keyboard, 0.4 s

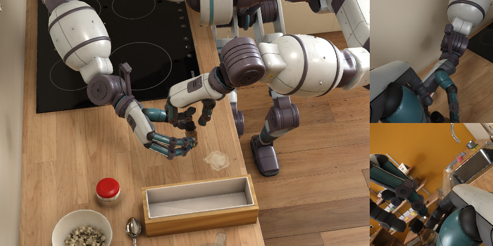R -13 1242 950, 97 22 -8, -7 -1 -100, 25, tips 22 36 153, 30 81 154, 5 81 154. L -8 1180 947, -1 100 0, 100 1 5, 26, tips 22 -26 153, 22 -90 154, 9 -54 93. Camera 1418, -1 78 62, 100 2 0

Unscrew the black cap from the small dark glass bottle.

R> x15 L> d2 f11 x10 thumb 1 -4 0 index 1 5 0
